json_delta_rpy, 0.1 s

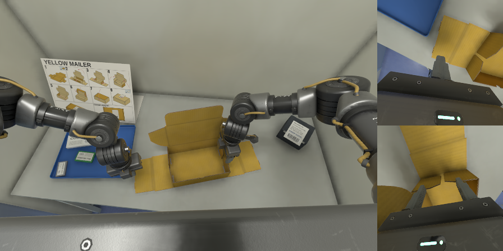R 433 -171 87, 2 0 -100, -99 -15 -2, 74. L 347 211 110, 1 -2 -100, 25 -97 3, 0. Base. Camera 115 0 826, 53 -2 -85, -3 -100 0

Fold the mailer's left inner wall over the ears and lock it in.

{"right": {"grip": 0.69}, "left": {"position": {"x": -1.4, "y": 8.3, "z": -17.7}, "rotation": {"roll": 0.2, "pitch": -0.1, "yaw": -0.5}}}
